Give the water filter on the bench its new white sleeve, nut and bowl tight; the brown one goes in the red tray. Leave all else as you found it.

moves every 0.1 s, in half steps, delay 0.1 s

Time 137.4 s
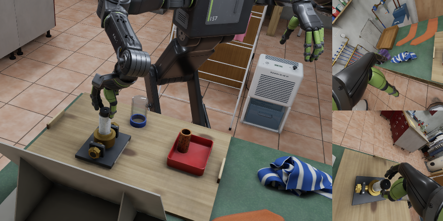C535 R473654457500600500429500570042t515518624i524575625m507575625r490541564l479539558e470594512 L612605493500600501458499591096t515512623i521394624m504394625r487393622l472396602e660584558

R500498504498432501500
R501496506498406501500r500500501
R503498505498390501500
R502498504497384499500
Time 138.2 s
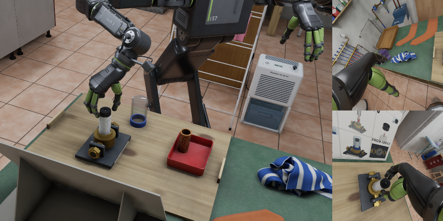C535 R472654457501600500422501437042t515518624i524575625m507575625r490540566l478539560e449599535 L612605493500600501458499591096t515512623i521394624m504394625r487393622l472396602e660584558

R500494504496398500500
R499494503496406500500
R498494501496416500500
R498496501496420500500
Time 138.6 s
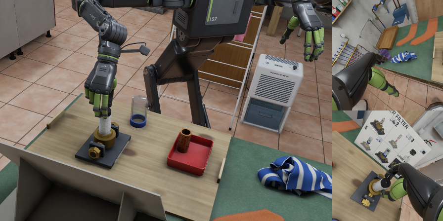C535 R472654457499600500487500401042t515518624i524575625m507575625r490540566l478539560e441604551 L612605493500600501458499591096t515512623i521394624m504394625r487393622l472396602e660584558

R498496501497422499500
R498496501497424499500
R498496501497422499500
R499496503498420501500
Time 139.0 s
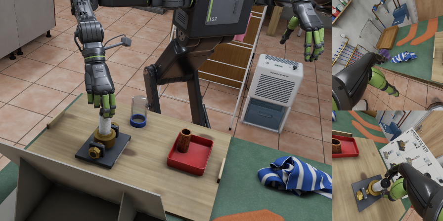C535 R472654457500600500546500411042t515518624i524575625m507575625r490540566l478539560e441604553 L612605493500600501458499591096t515512623i521394624m504394625r487393622l472396602e660584558

R501496502496418502500
R501498502496412502500
R501498502498404501500
R503498501498404501500t500510500i500489500m500490500e557470405
